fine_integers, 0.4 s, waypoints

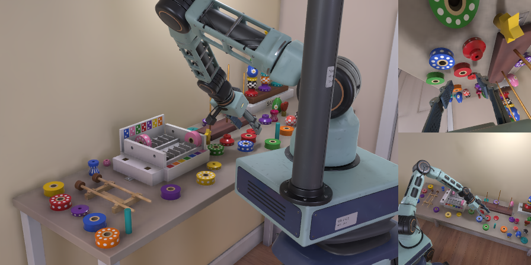R 583 -194 57, 27 -65 -71, 92 38 0, 66. Base. Camera -613 630 591, 82 -44 -36, -47 -88 1
58311,-19415,5698,13510,20187,-5598,6602,0,0,0

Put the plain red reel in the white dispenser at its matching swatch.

58351,-19555,2864,13509,20187,-5600,6599,-16,-27,0
